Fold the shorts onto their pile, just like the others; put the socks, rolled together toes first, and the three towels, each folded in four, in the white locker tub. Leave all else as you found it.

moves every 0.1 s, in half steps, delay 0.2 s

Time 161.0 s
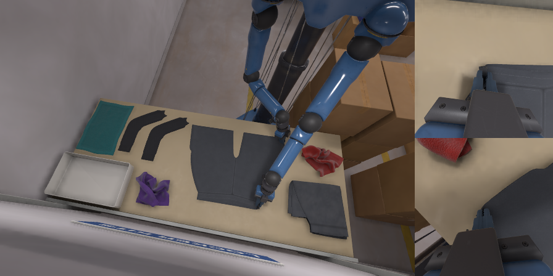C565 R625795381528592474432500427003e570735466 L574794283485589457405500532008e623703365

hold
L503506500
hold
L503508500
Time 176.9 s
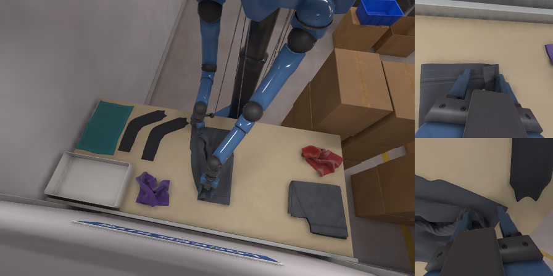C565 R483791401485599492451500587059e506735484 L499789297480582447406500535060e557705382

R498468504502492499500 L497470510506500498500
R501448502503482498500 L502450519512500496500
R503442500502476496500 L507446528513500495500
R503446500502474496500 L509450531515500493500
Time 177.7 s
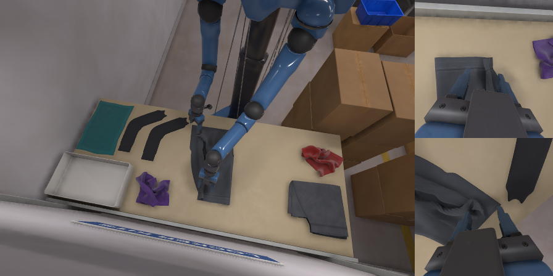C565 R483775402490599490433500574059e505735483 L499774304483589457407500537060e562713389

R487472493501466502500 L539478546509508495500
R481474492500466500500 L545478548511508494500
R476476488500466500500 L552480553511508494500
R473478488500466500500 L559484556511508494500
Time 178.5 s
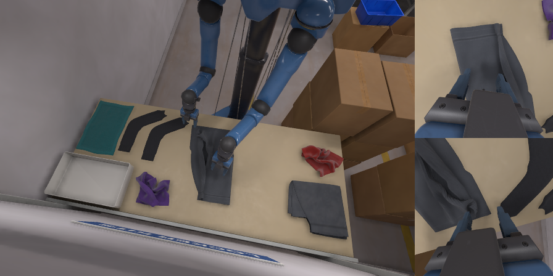C565 R475764398496599486405500531059e503735476 L519764326486595473412501548060e576726403

R465492484501472502500 L584494559508508494500
R465494484500474500500 L586496557509506495500
R466496486500476500500 L584498556509506495500
R470498488500480500500 L582498556508506494500
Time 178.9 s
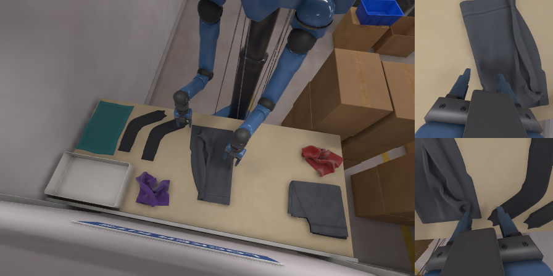C565 R467762394499599486400500507059e499734469 L536762340488597480416501554060e586732413

R482500494500488500500 L578500551508504494500
L570502544506504495500
L544502527
L515500509502500499500
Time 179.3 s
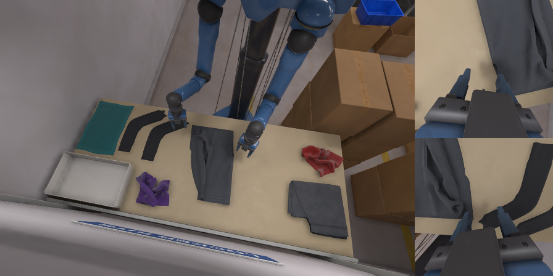C565 R461761392502599486400501492059e495733465 L554761352491599487418500557060e596735424

L502500499502500499500
R499500498
hold
hold
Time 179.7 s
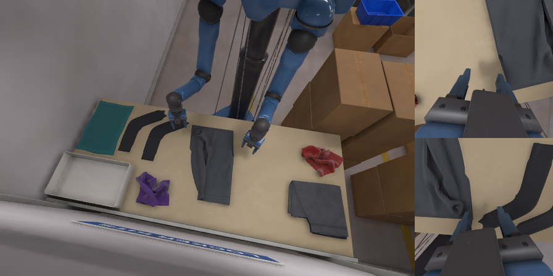C565 R461761392501599486400500492059e495733465 L560761355492599489419500558060e598735427

B502498504
B506492517
B512485535
B518478551
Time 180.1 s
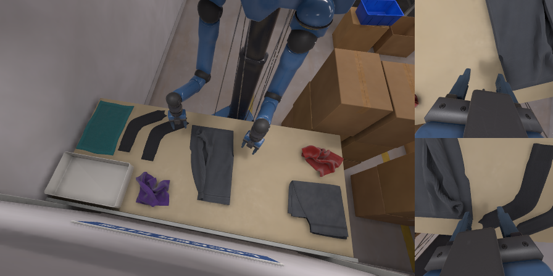C565 R461761391501599486400500492059e495733464 L560761355492599489419500558060e598735427

R493504498500500500500 B522475559
B523474560
B520477555
B516482544
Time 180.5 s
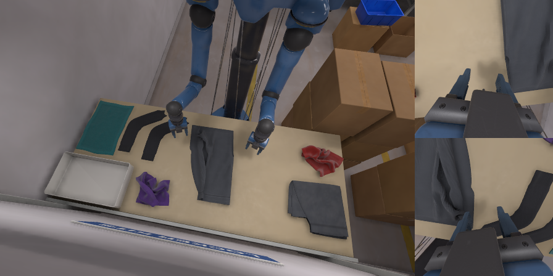C565 R463761375503599486402500478059e487733453 L567761353494599488411500546060e593735430

R507496502 B510489529
hold
hold
hold
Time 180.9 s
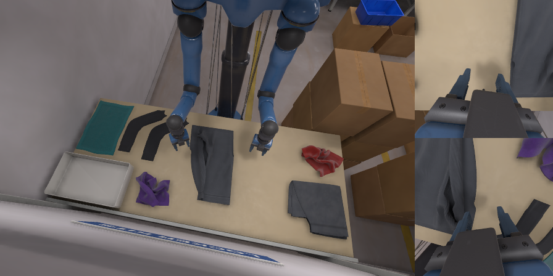C565 R466762359505599487406500465059e480733439 L572762351496599487406500533060e589735432

hold
hold
hold
hold
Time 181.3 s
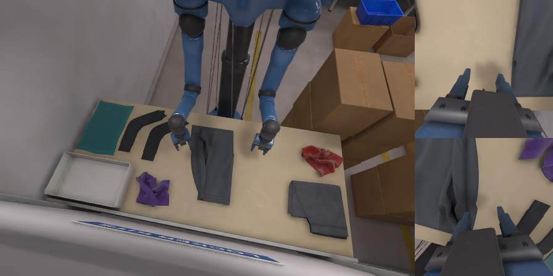C565 R468761360505599487406500465059e480733439 L573761352495599487406500533060e589735432

hold
hold
R504498502500500500503 L498498501500502500500
R515500506499494498500 L487500500498510501500
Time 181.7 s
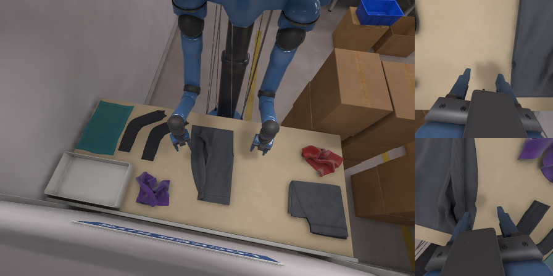C565 R467761359505599487406500465059e480733439 L573761352495599487406500533060e589735432

R528502513499488498506 L473502498498518501500
R538502516497486500500 L468502497498522501500
R541502516496486498504 L465502497498526504500
R544504517498484497500 L463506498498528504500
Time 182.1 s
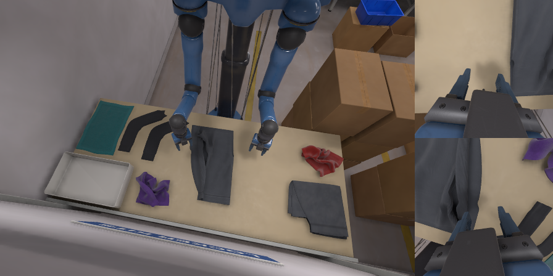C565 R471762361506599487408500461065e481733441 L570762352494599487408500540060e589735432

R544504517498484497504 L463508498498528504500
R545508518498482497500 L463510498498530504500
R546510517498482497505 L463512498497532502500
R547512514496482495500 L462516500497534502500
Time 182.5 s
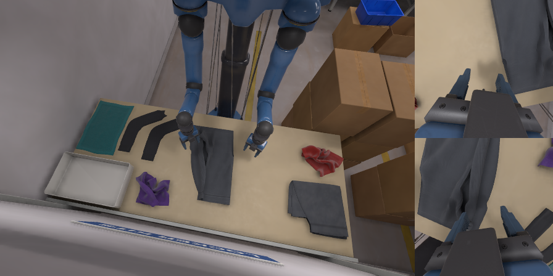C565 R480762364509598485413500450073e483734447 L562763351489599487419498558060e588735430

R547512514495480497504 L463518498497534505500
R545514515496478498500 L464520500497534505500
R545516513498480497505 L466522499498536504500
R544518511496480495500 L466524499498536504500
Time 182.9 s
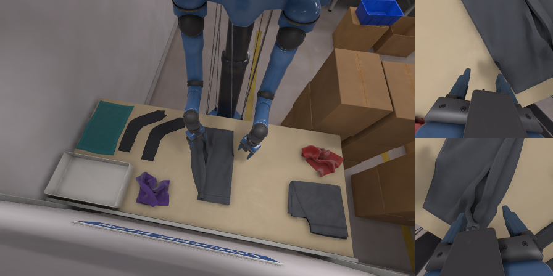C565 R490765368514598484422501438082e484735452 L553766351483598489436498577060e587735429

R541520511496480495504 L469526499497536505500
R539520508495480497500 L473528501497534502500
R539520508496480498500 L474528503497534502500
R535522506498480497500 L476528501497534505500
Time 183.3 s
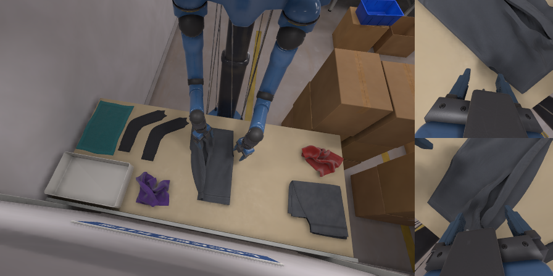C565 R500769370518597484433501426091e485735456 L546772351477597492460498592060e586735428

R534524504498482497500 L478530502498532504500
R530528502498484497500 L481530502498530504500
R527534502499486496500 L483532501498530504500
R524536502499486496500 L486538501498528504500
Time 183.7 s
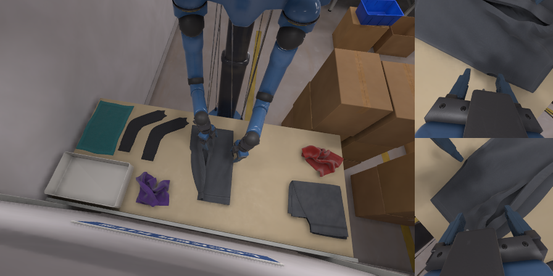C565 R508774371523596485445500417091e485735458 L540779351473596497485499599060e585734426

R523536500498488497500 L487542503500526503500
R520536500499488498500 L490544503500522503500
R516532500499490498500 L494540502500520503500
R508518501499494498500 L498524501500512503500
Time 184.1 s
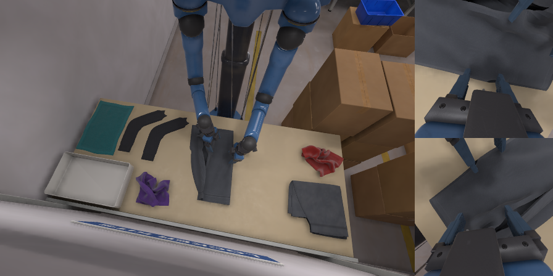C565 R514782372527595486454500411091e485735458 L537787351471596502508500600060e584734424

R503504500
hold
hold
L500500500
